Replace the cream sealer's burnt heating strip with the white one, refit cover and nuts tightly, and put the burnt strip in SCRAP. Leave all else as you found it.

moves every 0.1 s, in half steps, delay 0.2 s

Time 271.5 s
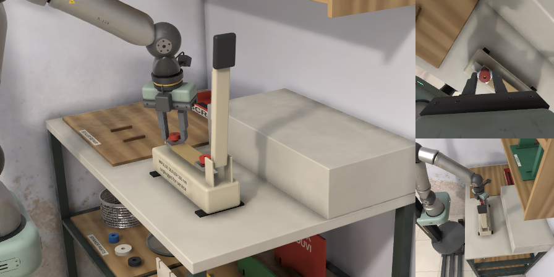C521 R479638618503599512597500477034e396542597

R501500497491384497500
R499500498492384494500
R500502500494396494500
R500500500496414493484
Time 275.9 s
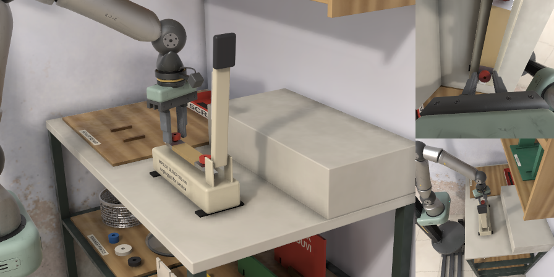C521 R479638618500600500438500422034e398543603

R500500500500384500500
R500500500500384500500
R500500500500384500500
R500500500500386500500
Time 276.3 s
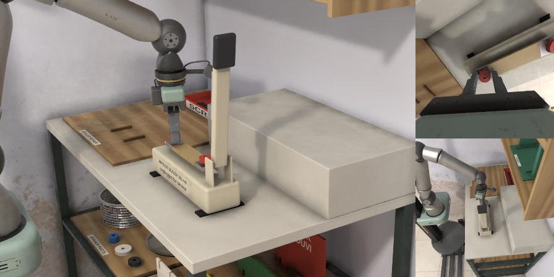C521 R479638618500600500533500406034e398543601

R500500500500384500500
R500500500500384500500
R500500500500384500500
R500500500500384500500
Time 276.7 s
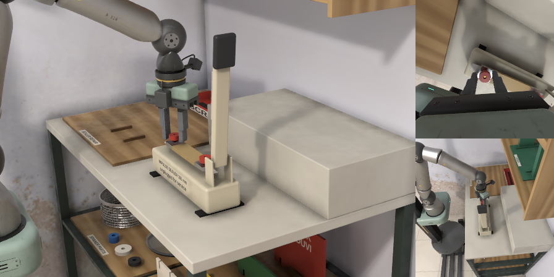C521 R479638618500600500590500456034e399543600

R500500500500384500500
R500500500499384498500
R500500500499384498500
R500500500500396500500
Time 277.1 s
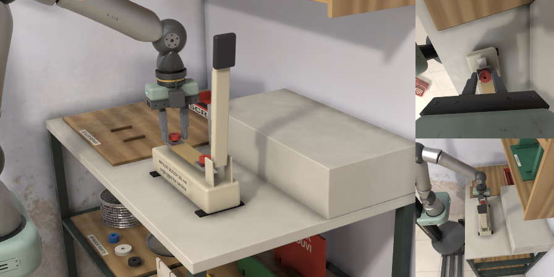C521 R479638618500600500585500552034e399543598

R500500500500414500485
R500500500500460500500
R500498500500520500500
R500500500500568500500
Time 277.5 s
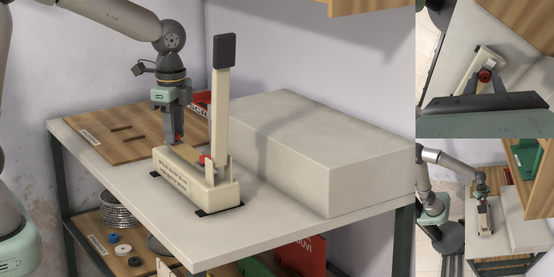C521 R479638618500600500541500591026e399543598

R500500500500600500500
R500500500500612500500
R500500500500616500490
R499500498500616500500
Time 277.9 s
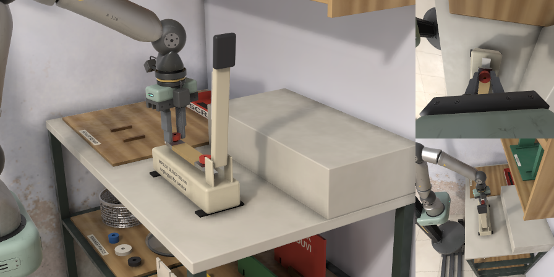C521 R479638618500600500584500555026e399543598

R499500498500616500500
R499500498500616500500
R499500498500616500500e496500512
R499500498500616500500
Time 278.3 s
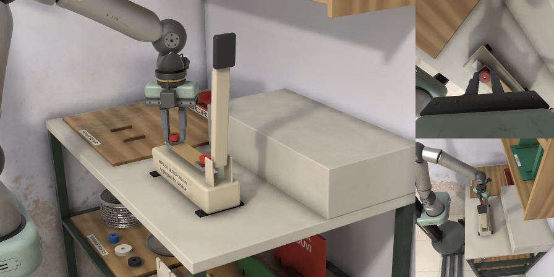C521 R480638618500600500591500459025e399543600

R497500499500616500500
R497500499500616500500
R497500499500616500500
R497500499500616500500
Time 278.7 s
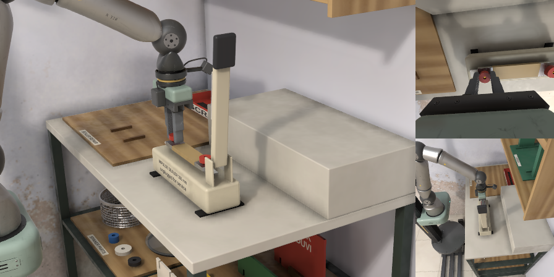C521 R480638618500600500525500403025e398543602

R498500501500618500500
R498500501500616500500
R498500501500616500500
R498500501500616500500
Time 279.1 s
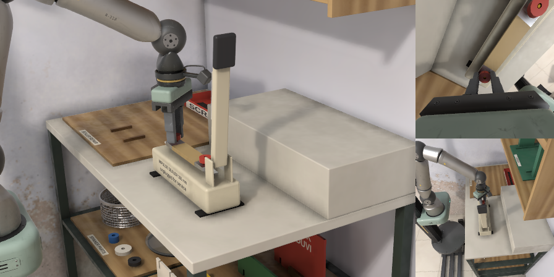C521 R480638618500600500440500420025e398543603

R498500501500616500500
R498500501500616500500
R498500501500616500500
R498500501500604500500
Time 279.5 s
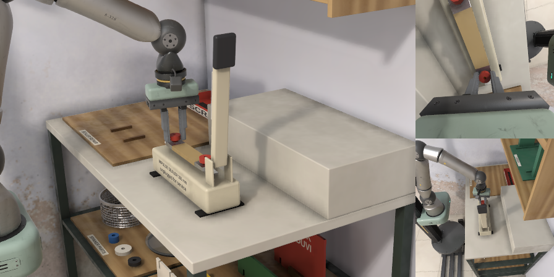C521 R480638618500600500401500486025e398543604

R500500500500588500500
R501500502502556499500
R501500502502522499500
hold
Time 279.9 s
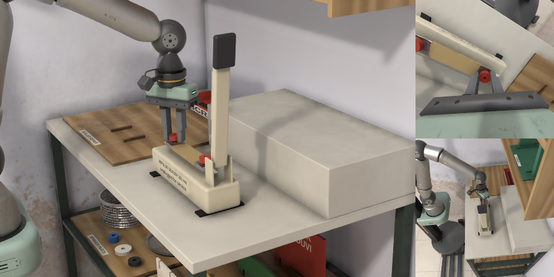C521 R479638618500600499417500555025e398543605

R500500500500500500500
R500500500500500500510
R500500500500482500509
R500500500500458500500
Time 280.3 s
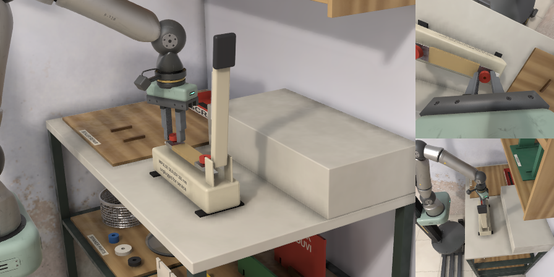C521 R479638618500600500419500559026e397543605

R500498500500428500500
R500498500500402500500
R500500500500388500500
R500502500500384500500
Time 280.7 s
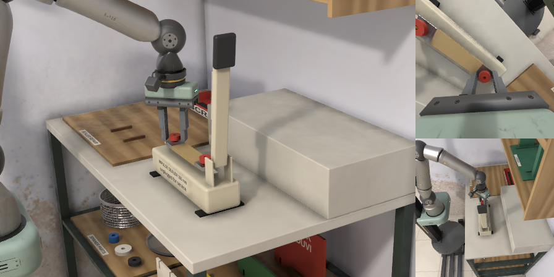C521 R479638618500600500402500521034e398543605

R500500500500384500500
R500500500500384500500
R500500500500384500500
R500500500498384501500
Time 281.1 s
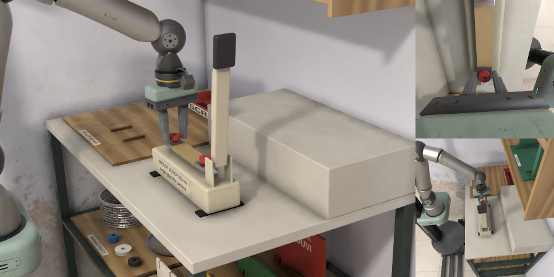C521 R479638618500600500422500438034e398543603

R500500500498384501500
R500500500500384500500
R500500500500384500500
R500500500500384500500
